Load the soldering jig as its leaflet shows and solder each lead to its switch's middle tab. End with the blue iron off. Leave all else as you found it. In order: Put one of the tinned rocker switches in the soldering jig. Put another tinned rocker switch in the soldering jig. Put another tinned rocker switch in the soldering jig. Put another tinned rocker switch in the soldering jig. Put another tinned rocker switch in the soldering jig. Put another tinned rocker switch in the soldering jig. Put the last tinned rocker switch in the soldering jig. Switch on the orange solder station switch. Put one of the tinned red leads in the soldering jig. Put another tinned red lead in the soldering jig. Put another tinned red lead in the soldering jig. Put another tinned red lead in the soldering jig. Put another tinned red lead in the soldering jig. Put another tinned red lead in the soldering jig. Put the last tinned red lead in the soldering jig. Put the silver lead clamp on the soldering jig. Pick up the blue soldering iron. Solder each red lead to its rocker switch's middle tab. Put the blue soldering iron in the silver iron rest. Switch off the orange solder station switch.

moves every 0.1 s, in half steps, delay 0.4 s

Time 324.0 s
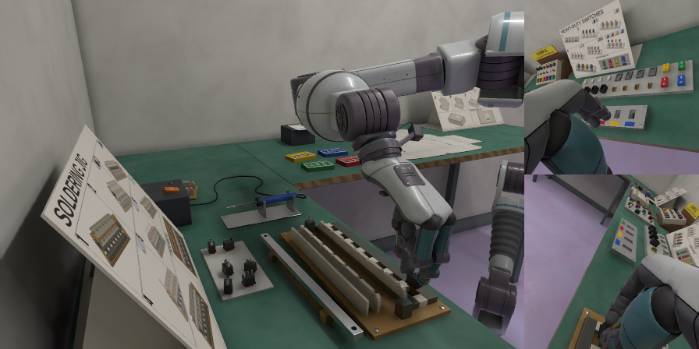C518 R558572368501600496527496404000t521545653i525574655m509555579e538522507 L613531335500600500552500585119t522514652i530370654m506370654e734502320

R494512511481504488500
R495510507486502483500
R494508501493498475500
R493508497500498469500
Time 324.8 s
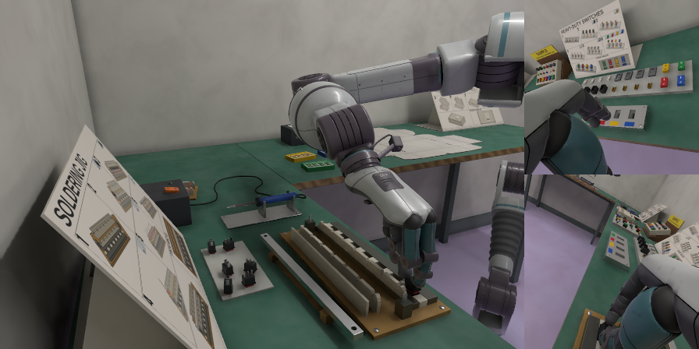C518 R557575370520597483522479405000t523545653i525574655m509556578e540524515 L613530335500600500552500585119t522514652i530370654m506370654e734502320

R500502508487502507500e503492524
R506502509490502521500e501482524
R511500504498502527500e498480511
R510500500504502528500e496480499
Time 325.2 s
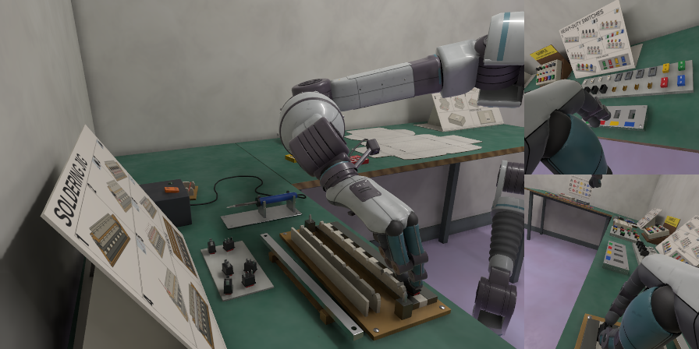C518 R556576369534592481519473406000t523545653i525574655m509556578e540527515 L613531335500600500552500585119t522514652i530370654m506370654e734502320

R509502496510502527500
R509504494513502522500
R507504494512500516500
R503502497509500512500
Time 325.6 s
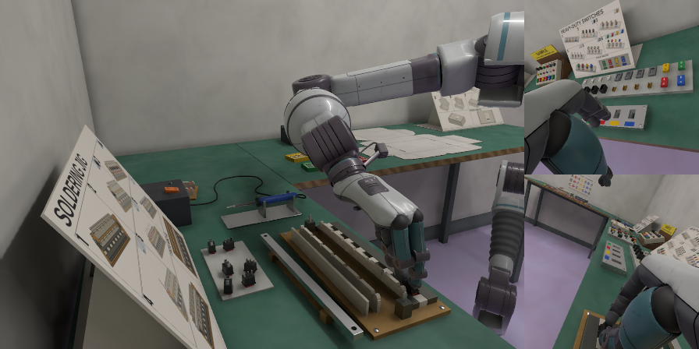C518 R556576370518596477522473406000t523545653i525574655m509556578e540523519 L613530335500600500552500585119t522514652i530370654m506370654e734502320

hold
hold
R500500500
hold
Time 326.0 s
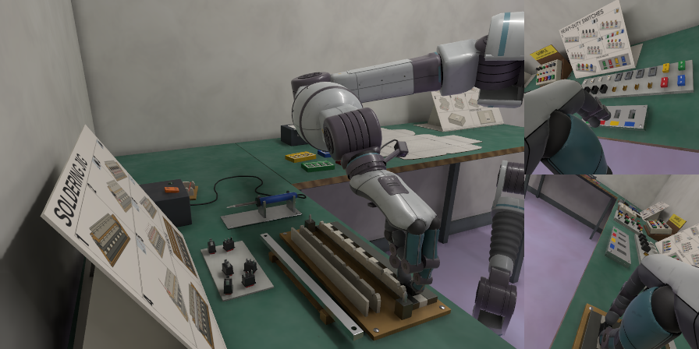C518 R557577370506599484524483405000t523545653i525574655m509556578e540522516 L613531335500600500552500585119t522514652i530370654m506370654e733502320

Rt501512496i501488496
Rt500504499i500496499
Rt500499500i500501500
hold
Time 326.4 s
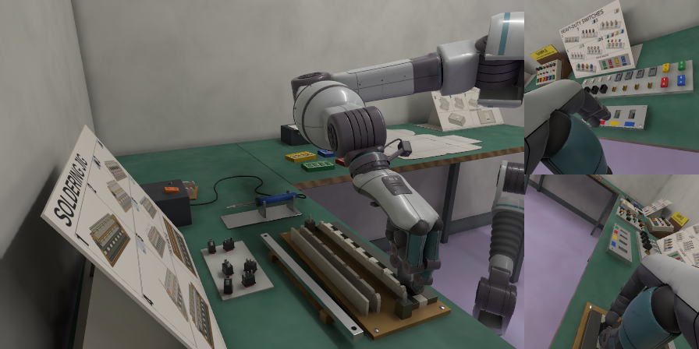C518 R557577370505599485524484404000t523545653i525574655m509556578e539522515 L613530335500600500552500585119t522514652i530370654m506370654e733502320

Rt500499500i500501500
hold
Rt500497500i500502500
Rt501495500i500504500
Rt501495500
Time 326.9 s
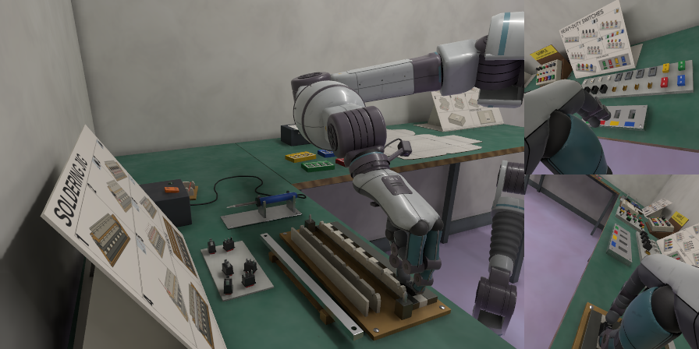C518 R557577370505599485525484404003t522543653i524576655m509556578e539522515 L613530335500600500552500585119t522514652i530370654m506370654e733502320

Rt501496500i500501500
R500498500t500497500i500499500
R498486500i500498500
R493470504m500499502
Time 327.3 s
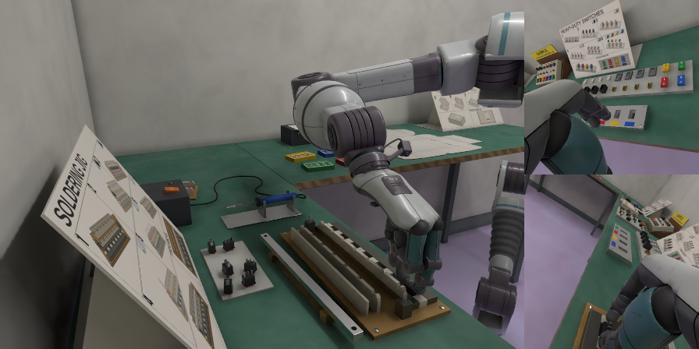C518 R557577370505599485525484404006t523541653i524578655m509556578e539522515 L613531335500600500552500585119t522514652i530370654m506370654e733502320

R470460513t499499500i499500500m500499507
R442462525502500502500i499501500
R419476534504502501500m500501506
R410488538506502501500t499500500m500501505e503484522
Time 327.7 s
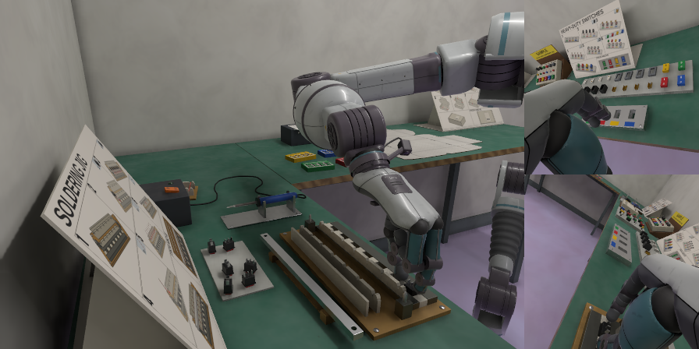C518 R557576370505599485525485404010t523537653i524579655m509556578e539522515 L613531335500600500552500585119t522514652i530370654m506370654e734502320

R406496538m500500503e502484520
R404498541504502501500m500500503e502486518
R404498541507502503500m500500503e501490512
R404496539
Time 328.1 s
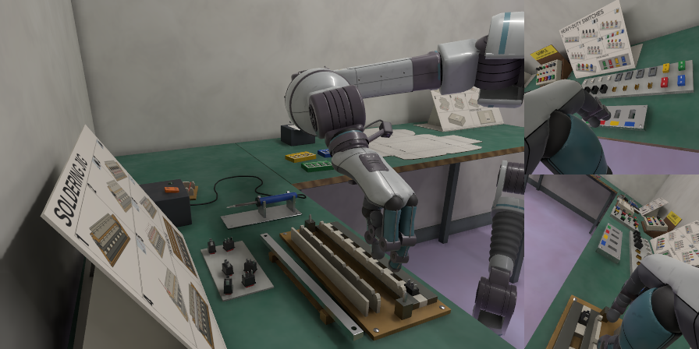C518 R546569375504599486524486404010t522537653i523579655m509555585e540519519 L613530335500600500552500585119t522514652i530370654m506370654e734502320

R406498538505500503500m500500502
R406498540505502503500m500499502
R406498540507502503500
R406498538
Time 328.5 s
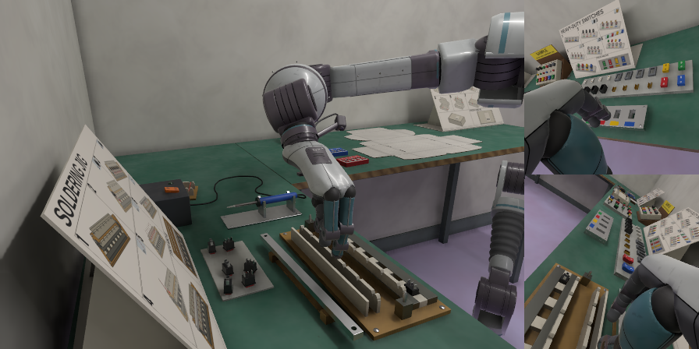C518 R526568383503599490523490403011t522537653i523580655m509555590e540516523 L613531335500600500552500585119t522514652i530370654m506370654e734502320

R406498538507502503500e497496484
R406498538507502503500e496494480
R406496538505502503500
R408500538505502503500
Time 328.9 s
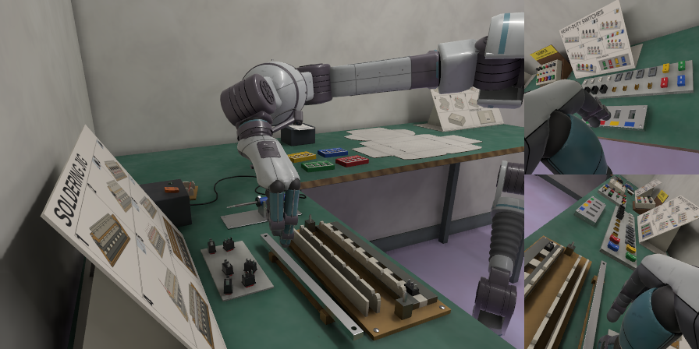C518 R506567393502600493523493403010t522537653i523580655m509555592e540516523 L613530335500600500552500585119t522514652i530370654m506370654e733502320

R414500537505502503500
R423504531505500503500
R449514519505500503500
R475522509
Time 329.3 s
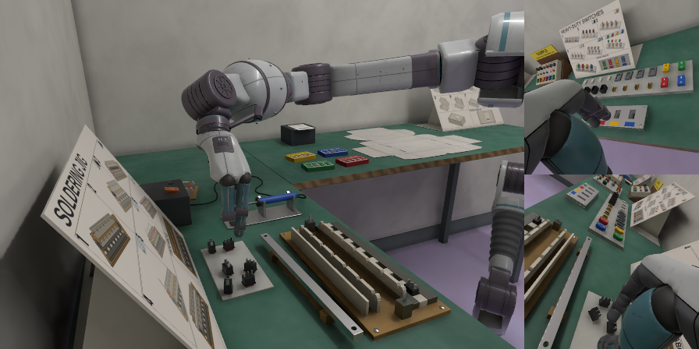C518 R486567401501600496522496403010t522537653i523580655m509555593e539516519 L613531335500600500552500585119t522514652i530370654m506370654e734502320

R494516501
hold
hold
hold
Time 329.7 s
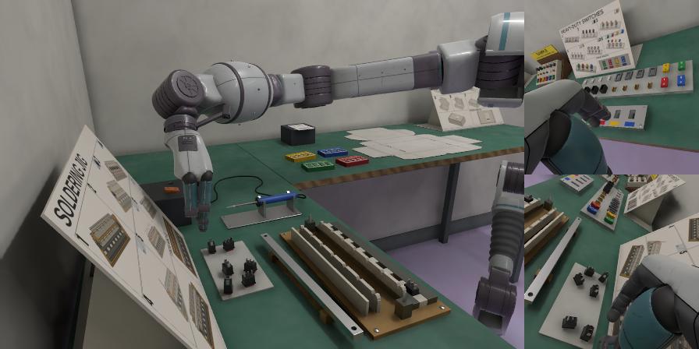C518 R470568408501600499522499402010t522537653i523580655m509555593e538517513 L613531335500600500552500585119t522514652i530370654m506370654e734502320

R512506497
R522514495
R525524495e501498516
R521530493
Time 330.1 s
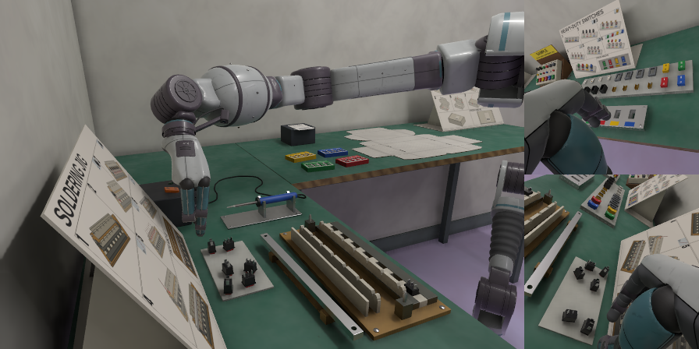C518 R469570409500600500521500402010t522537653i523580655m509555593e538518512 L613530335500600500552500585119t522514652i530370654m506370654e734502320

R513530495
R506528499
R500516500
hold
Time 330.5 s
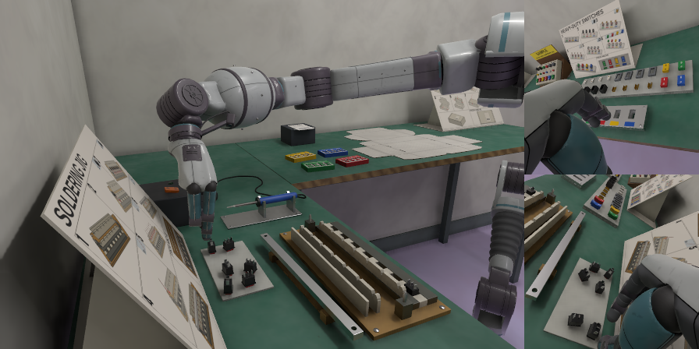C518 R473573408500600500521500402010t522537653i523580655m509555593e539518515 L613531335500600500552500585119t522514652i530370654m506370654e733502320

hold
hold
Rt499502500i500496500
Rt499504500i500495500
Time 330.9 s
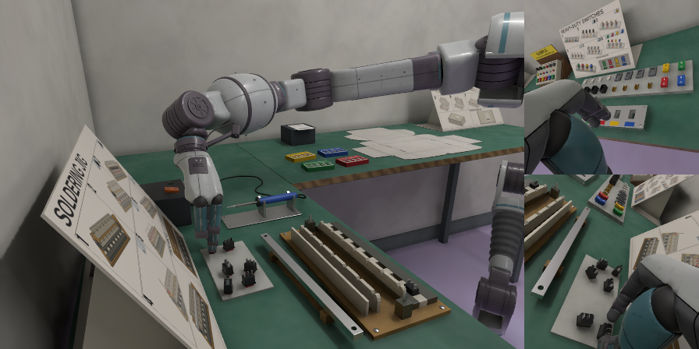C518 R475578407500600500521500402010t522537653i523580655m509555593e539519515 L613531335500600500552500585119t522514652i530370654m506370654e734502320

Rt500504500i501494500
Rt500504500i501494500
Rt500503500i500494500
Rt500501500i500497499
Rt501508497i501491496m500500497
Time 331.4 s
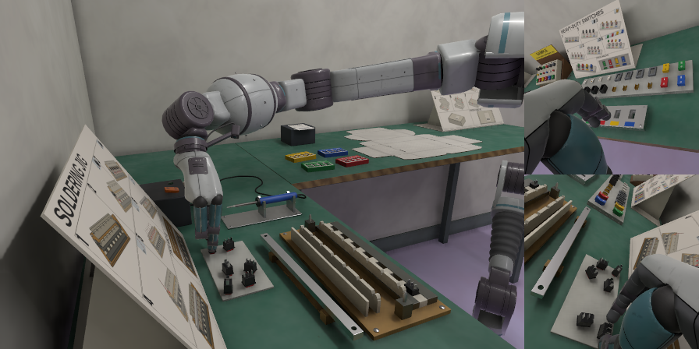C518 R475578407500600500521500402007t521538653i523577655m509555593e539519515 L613531335500600500552500585119t522514652i530370654m506370654e733502320

Rt502515495i503485494m500499496
R500492500t502517494i503484494
R500476500t502516495m500500496
R506458499m500500496
